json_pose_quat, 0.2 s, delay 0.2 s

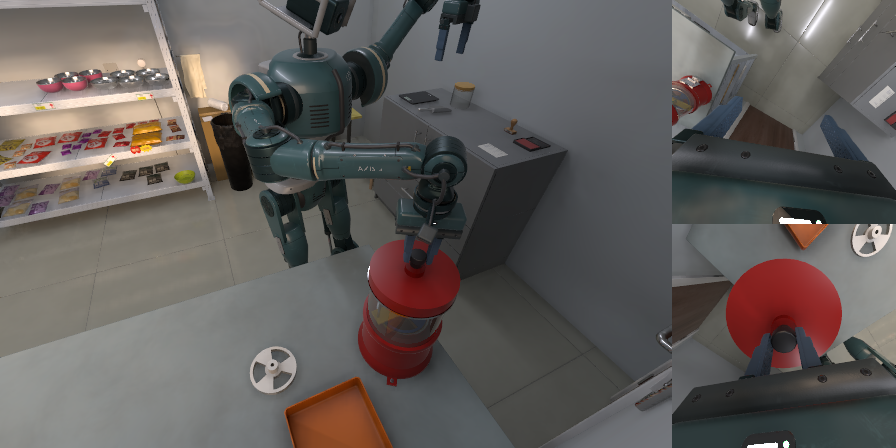R 595 -242 332, 0 0 -100, -79 -61 0, 32. L 317 269 568, 0 0 -100, 0 100 0, 110. Base. Camera 763 -653 775, -52 54 -66, 72 70 1
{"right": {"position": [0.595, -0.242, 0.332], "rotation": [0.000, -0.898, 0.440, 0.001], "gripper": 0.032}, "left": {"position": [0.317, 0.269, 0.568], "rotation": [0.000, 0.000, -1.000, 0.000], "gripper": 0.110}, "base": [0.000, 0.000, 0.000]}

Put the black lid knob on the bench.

{"right": {"position": [0.595, -0.242, 0.334], "rotation": [0.000, -0.993, 0.115, 0.002], "gripper": 0.000}, "left": {"position": [0.317, 0.270, 0.567]}}
